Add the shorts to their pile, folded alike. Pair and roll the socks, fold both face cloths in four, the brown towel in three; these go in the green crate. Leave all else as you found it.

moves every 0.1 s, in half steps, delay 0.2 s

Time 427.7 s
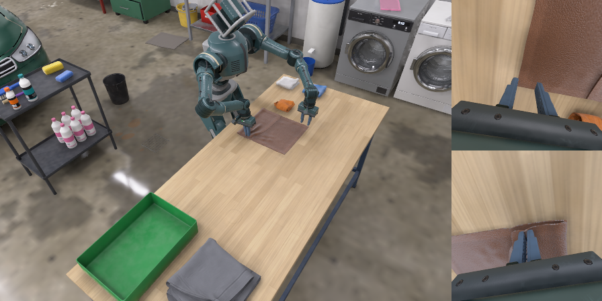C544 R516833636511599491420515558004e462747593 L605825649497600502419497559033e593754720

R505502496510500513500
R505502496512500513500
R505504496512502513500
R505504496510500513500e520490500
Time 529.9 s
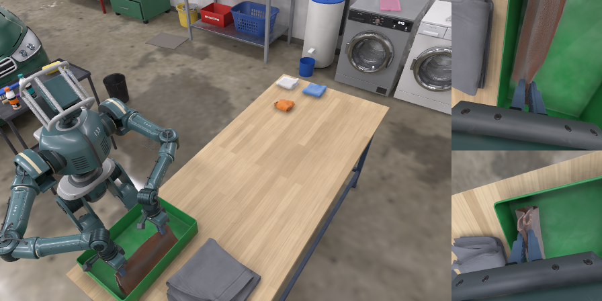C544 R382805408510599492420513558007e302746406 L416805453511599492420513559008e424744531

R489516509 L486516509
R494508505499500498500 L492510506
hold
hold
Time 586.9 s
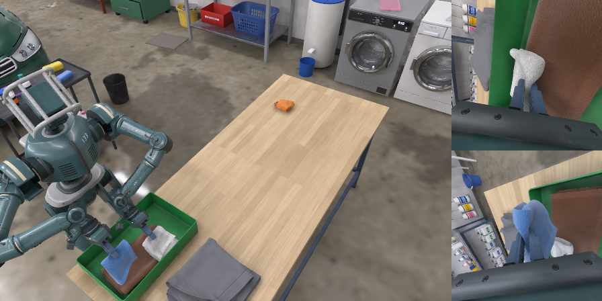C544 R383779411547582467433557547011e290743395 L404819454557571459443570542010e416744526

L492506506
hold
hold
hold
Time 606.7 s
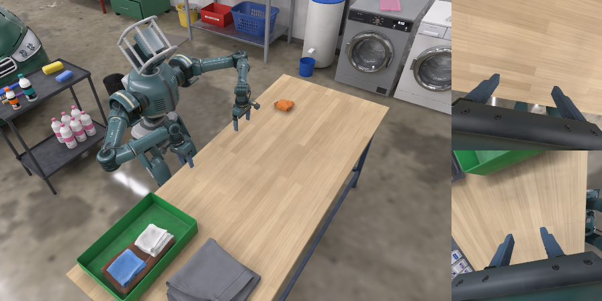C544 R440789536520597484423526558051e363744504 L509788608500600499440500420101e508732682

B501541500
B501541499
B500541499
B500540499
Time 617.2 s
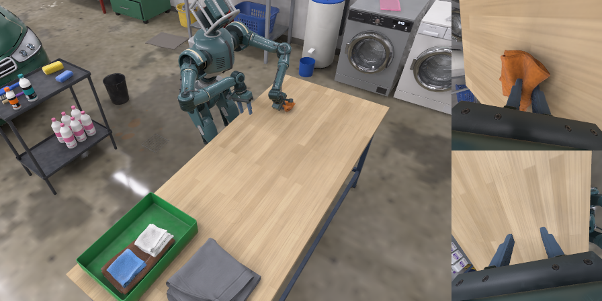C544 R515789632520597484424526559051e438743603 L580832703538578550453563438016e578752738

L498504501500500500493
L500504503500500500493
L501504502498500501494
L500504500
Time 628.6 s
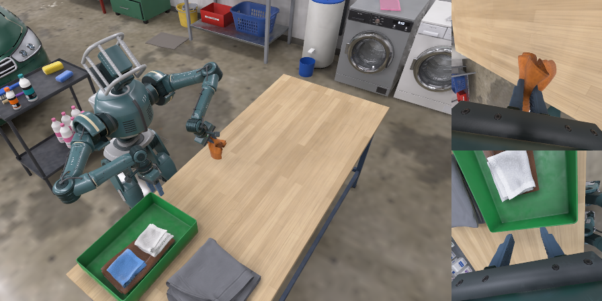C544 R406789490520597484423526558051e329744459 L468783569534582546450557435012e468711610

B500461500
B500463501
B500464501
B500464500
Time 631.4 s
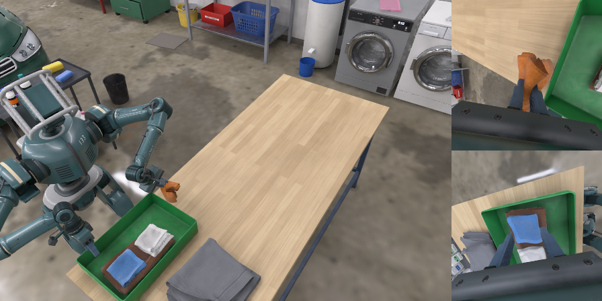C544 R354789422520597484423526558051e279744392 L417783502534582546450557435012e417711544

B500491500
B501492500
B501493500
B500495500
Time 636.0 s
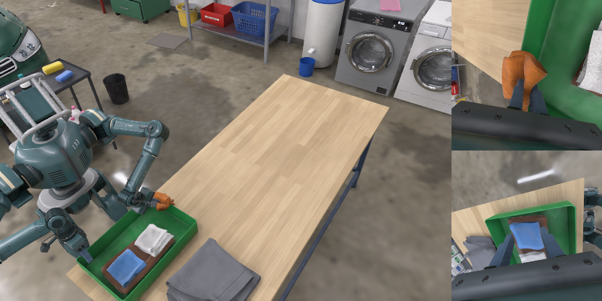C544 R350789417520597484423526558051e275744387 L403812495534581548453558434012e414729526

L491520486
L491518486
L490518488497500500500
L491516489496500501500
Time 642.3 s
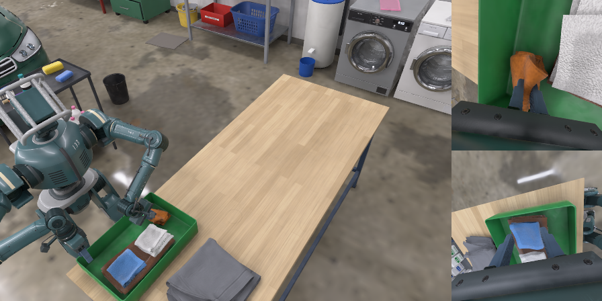C544 R350789417520597484423526558051e275744386 L398825489529587540450549429012e413737522

L504510502497500503500
L501506502
L501502502497500500500
hold
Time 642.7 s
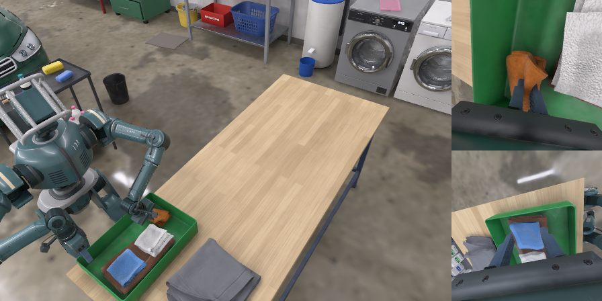C544 R350789417520597484423526558051e275744386 L399828489527589537448546428012e414738525

L500500500500500500500
hold
L500500500500500500505
L500500500
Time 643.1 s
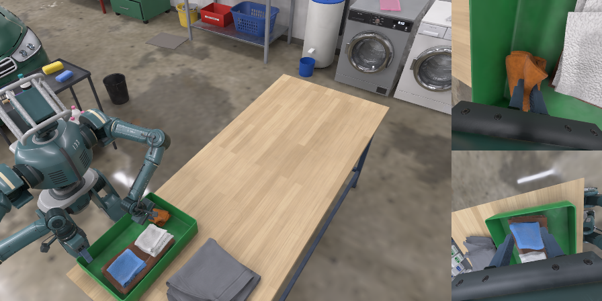C544 R350789417520597484423526558051e275744386 L399828490527589536448545428012e414738525

L500500500500500500510
L499500498501500502505
L499500498501500502505
L499500498500500500508
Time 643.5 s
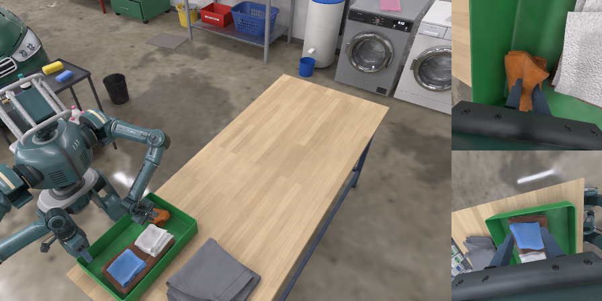C544 R350789417520597484423526558051e275744386 L399828490527589537448545428023e414738525

L499500498500500500515
hold
L499500498500500500511
L499498498
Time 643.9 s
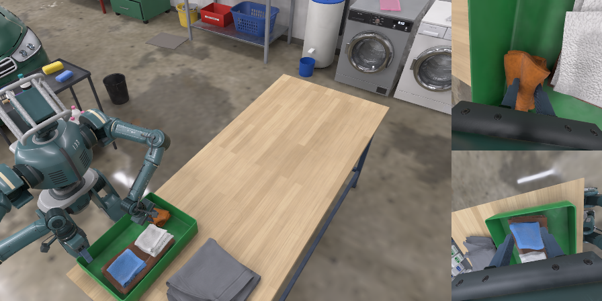C544 R350789417520597484423526558051e275744386 L399828489526589537448545428033e414738525

L499496498498500501509
L499496498
L499496498498498501500
L497494497
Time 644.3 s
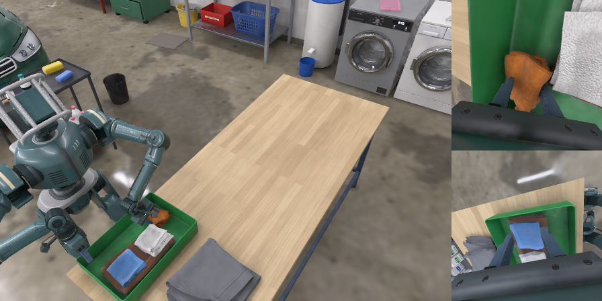C544 R350789417520597484423526558051e275744387 L399827489526589537448545428052e414738525

L496490495498500501500
L496486495
L496482493497500503503
L496480493
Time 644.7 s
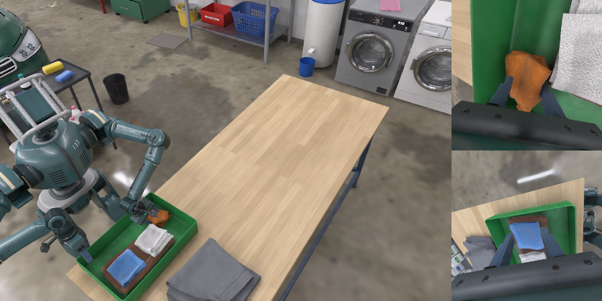C544 R350789417520597484423526558051e275744386 L398826488525590536448544427052e414737525

L496478493498500501500
L498476494497500503500
L499474496494500502500e502478509
L500474497494500502500
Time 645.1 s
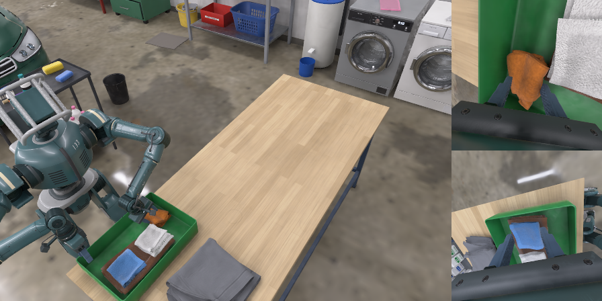C544 R350789417520597484423526558051e275744386 L397822487524591534447542426055e414735526

L500472497495500504500
L502470496494500505500
L503468497494500505500
L502468499494500505500
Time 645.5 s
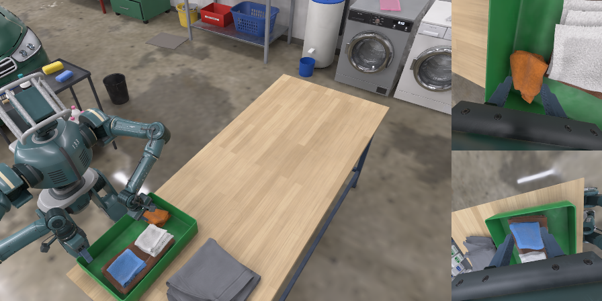C544 R350789417520597484423526558051e275744387 L397816486522593531446538425055e415731529

L502468499495500504500
L502476499497500503500
hold
hold
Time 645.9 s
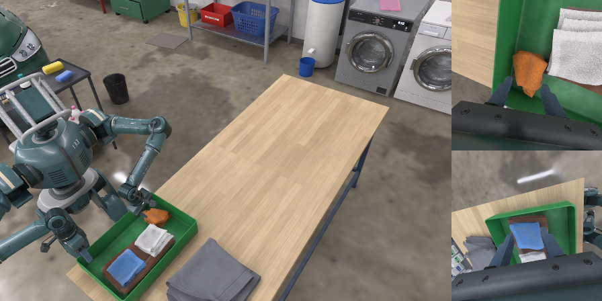C544 R350789417520597484423526558051e275744387 L397809485518595526445532423055e416727534

L500500500500500500500
hold
L502500496498500501496
L507502486497500503500
L513504476493500504493
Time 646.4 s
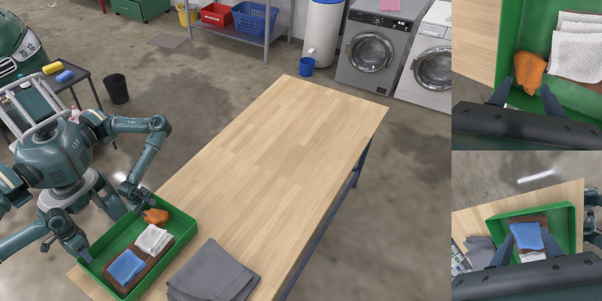C544 R350789417520597484423526558051e275744387 L398807485518595526445531423055e416727534

L517506467490500506500
L520508462488500507492
L522512461488500507500
L522516461486500509490
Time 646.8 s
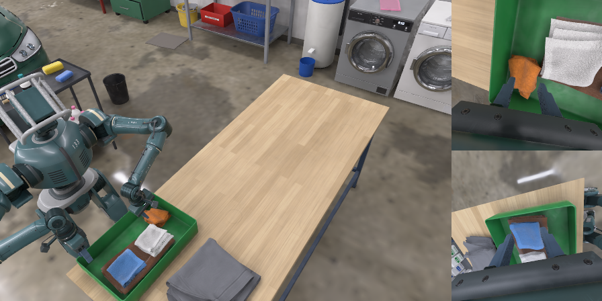C544 R350789417520597484423526558051e275744387 L400808481515597521444526422044e416728534

L522520461486500509500e500514497
L522524464486500509494
L521526466486500509500
L520530470488498507500
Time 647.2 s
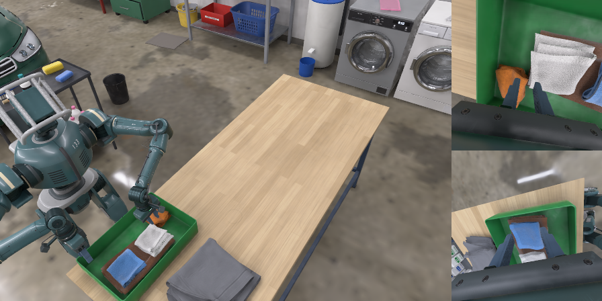C544 R350789417520597484423526558051e275744387 L405812472509599512442515420026e417732534

L516536476491498508500
L512538480492500506496
L510536484493500504500
L509530489494500502500
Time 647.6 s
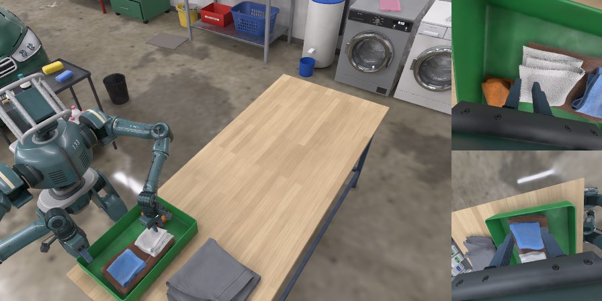C544 R350789417520597484423526558051e275744387 L409818466502600504442504418022e417738533

L506516495
L500504497
L499500498
hold
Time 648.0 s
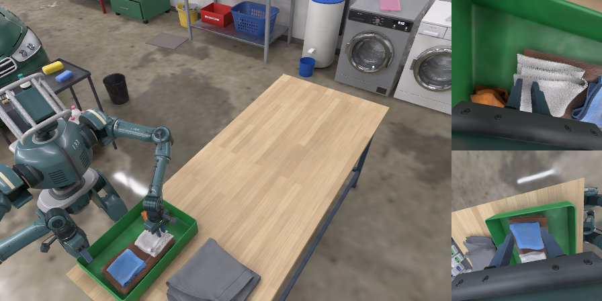C544 R350789417520597484423526558051e275744387 L411824463500600500442500418018e417742533

hold
L500504500
L500506500
L500508500
L500508500
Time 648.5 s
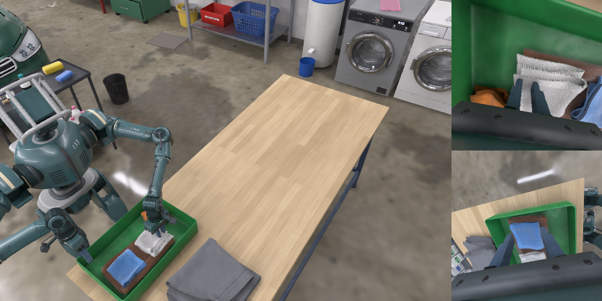C544 R350789417520597484423526558051e275744387 L411825463500600500442500418018e417742533

L500508500
L500508500500502500500
L500508500
L500508500
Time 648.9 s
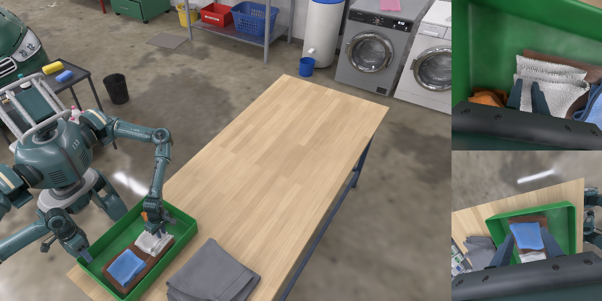C544 R350789417520597484423526558051e275744387 L411826463500600500442500418018e416743533

hold
hold
hold
hold
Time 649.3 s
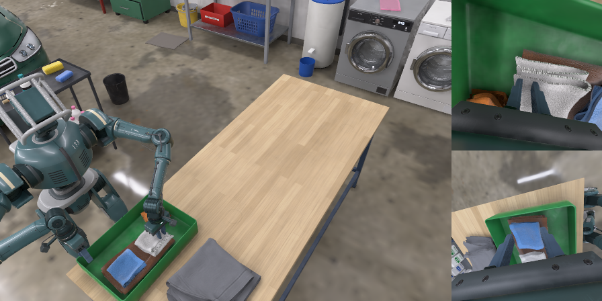C544 R350789417520597484423526558051e275744387 L411827463500600500442500419018e416744532

hold
L500500500
L501498502
L503498500
L503498497501500502500
L503498497
L504500499
L506500498
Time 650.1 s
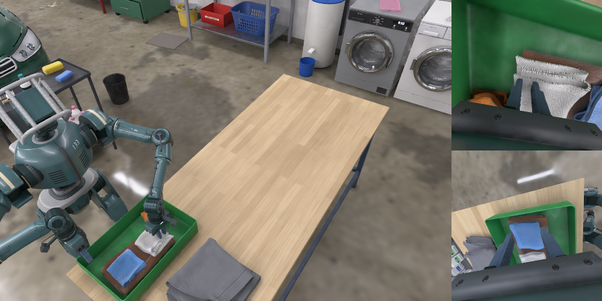C544 R350789417520597484423526558051e275744387 L411827463500600500441500419018e416744532

L506500495
L508500494
L508502494
L509502495
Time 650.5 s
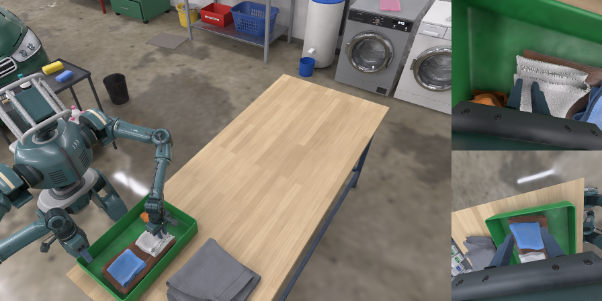C544 R350789417520597484423526558051e275744387 L412827462500600500442500419018e416744532

L506500495
L503500497
L502502499
hold
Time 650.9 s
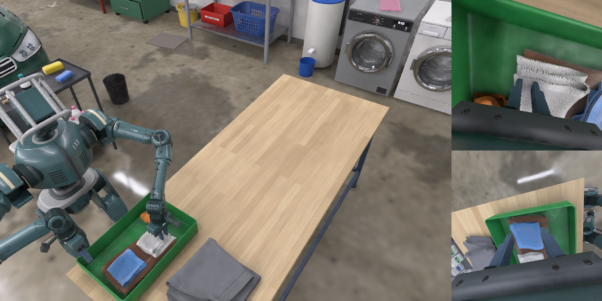C544 R350789417520597484423526558051e275744387 L414826461500600500441500419018e416744531

hold
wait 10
L500496500500498500503e500488500
L503490500500498500504e501488504
L503488500497500500500e503492503
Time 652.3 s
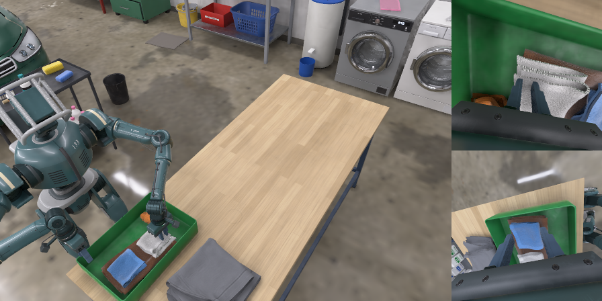C544 R350789417520597484423526558051e275744387 L414827461500600500442500419018e416744531

L503490500499500498503
L504492502
L505494503500500500505
L508496506
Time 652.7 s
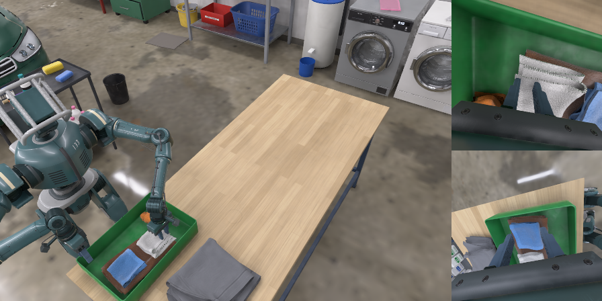C544 R350789417520597484423526558051e275744387 L414824461500600500442500418025e416742531

L511498507500500500506
L511498507
L511500507
L509500505
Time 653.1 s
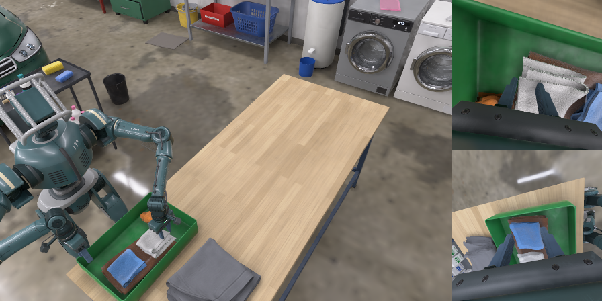C544 R350789417520597484423526558051e275744387 L416824463500600500442500418036e417742533

L505502503
L504508502
L501512502500500500503
L500514500
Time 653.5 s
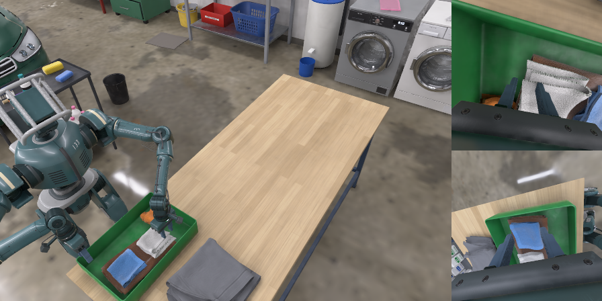C544 R350789417520597484423526558051e275744387 L418824464500600500442500418036e417742534

L500514500
L500510500
hold
hold
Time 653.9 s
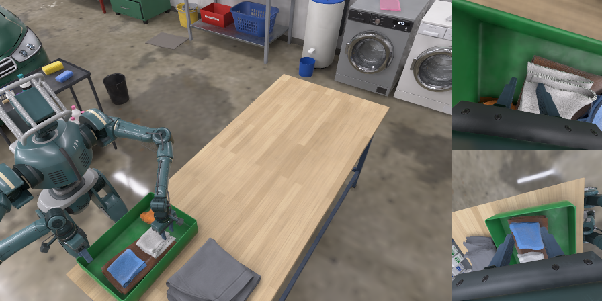C544 R350789417520597484423526558051e275744386 L418827464500600500442500418039e417743534

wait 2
L499500498500500500494
L496500495500500500488
L495500494
L496502495500500500494
L498502494
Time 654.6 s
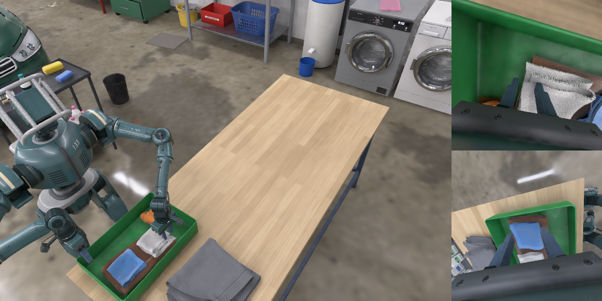C544 R350789417520597484423526558051e275744387 L418827463500600499442499418027e417744533

L498500494500500500493
L496500495
L496500495500500500495
L496502495
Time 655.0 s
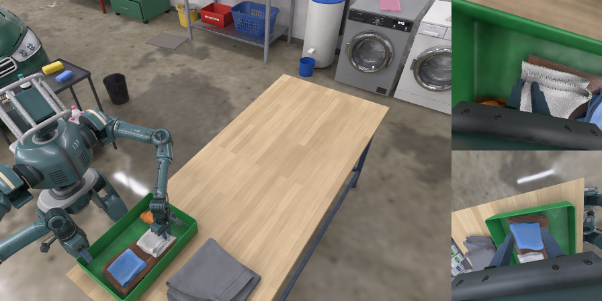C544 R350789417520597484423526558051e275744387 L417827462500600499442499418015e416744532

L496502495
hold
L499500498
L500500500500500500494
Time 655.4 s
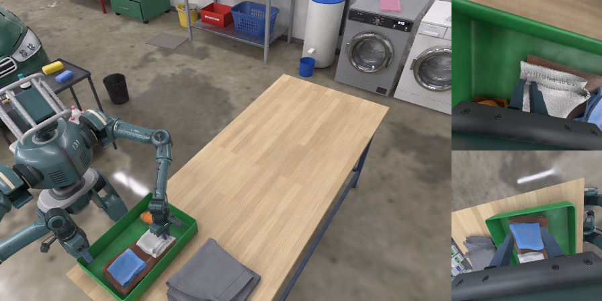C544 R350789417520597484423526558051e275744387 L416827461500600499442499418012e416744531

L500500500500500500494
L500500500500500500495
L500502500500500500495
L500502500500500500495
hold
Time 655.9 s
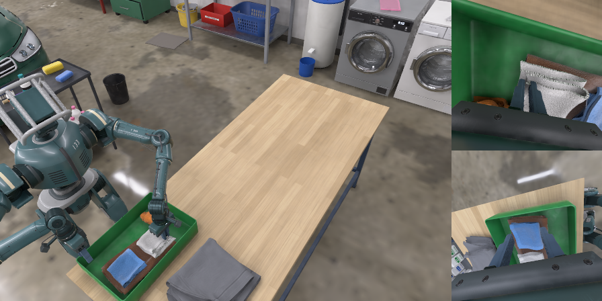C544 R350789417520597484423526558051e275744387 L416827461500600499442499419009e416744531

hold
L502498499
L503494500
L503492500
L504492502
L506490500503500500500
L504492499
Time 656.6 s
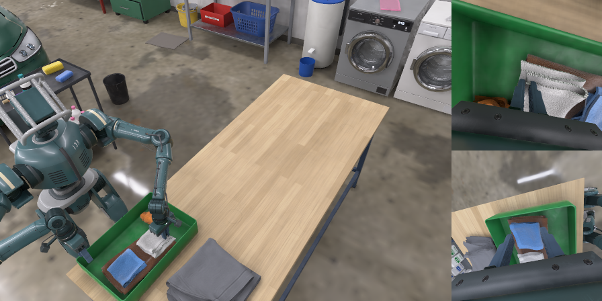C544 R350789417520597484423526558051e275744387 L416826461500600499442499419009e416744531

L502496499
hold
hold
L504500499
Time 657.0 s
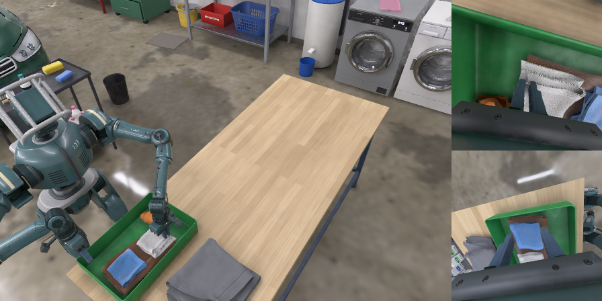C544 R350789417520597484423526558051e275744387 L417824461500600500442500419009e416743531

L507498496
L508498494
L508498494
L508498494
L509498492499500498500
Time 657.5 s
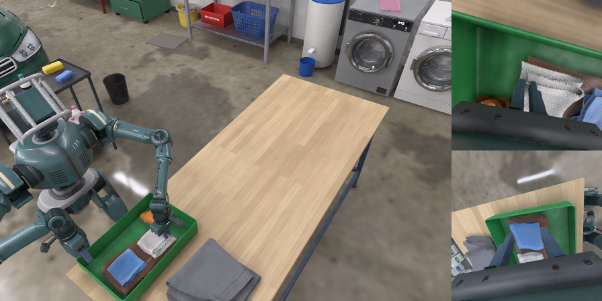C544 R350789417520597484423526558051e275744387 L419824460500600501442500418009e416743530

L509498492
L509498495
hold
hold
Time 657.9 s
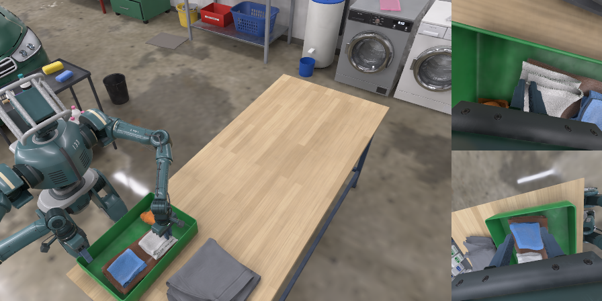C544 R350789417520597484423526558051e275744387 L420823459500600500442500419009e415743529

hold
hold
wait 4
L500502500498502501506
L500502500498502501510
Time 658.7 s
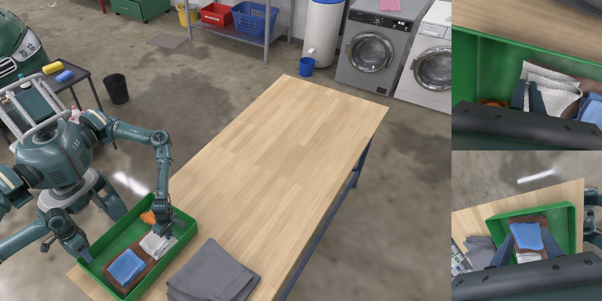C544 R350789417520597484423526558051e275744387 L421823459500600500442500419009e415743529

L500504500
L501504502
hold
L501502504500500500507
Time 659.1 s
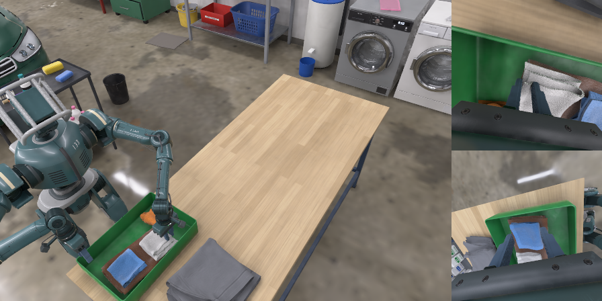C544 R350789417520597484423526558051e275744386 L421824459500600499441499419019e415744530

L502500506
L505500506500500500507
L505498506e501490502
L505498506500500500507e501490502
